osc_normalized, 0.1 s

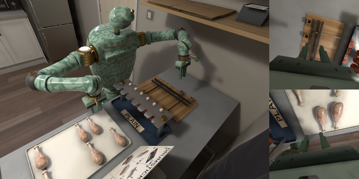R 385 -359 142, -13 2 -99, -3 -100 -2, 36. L 544 231 196, 26 -1 -97, -2 -100 0, 36. Base. Camera 865 -545 754, -52 52 -68, 66 75 6

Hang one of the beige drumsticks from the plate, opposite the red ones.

[-0.076, -0.074, -0.069, -0.004, 0.010, 0.000, 0.35, 0.000, 0.000, 0.000, 0.000, 0.000, 0.000, 0.34, 0.000, 0.000, 0.000]
